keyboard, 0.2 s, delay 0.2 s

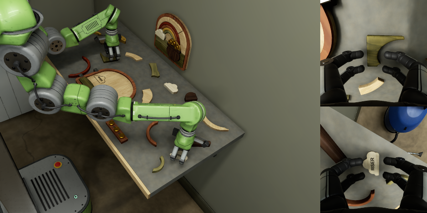R 187 961 662, 0 100 0, -40 0 -92, 40, tips 18 -28 130, 18 28 131, -18 28 130, -18 -28 130. L -164 961 1276, 0 100 0, -38 0 92, 40, tips 18 28 131, 18 -28 131, -18 -28 131, -18 28 131. Base. Camera 984, 8 72 69, 99 -10 0

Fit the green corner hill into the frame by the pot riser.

R> x1 L> a1 f2 s1 k2 l1
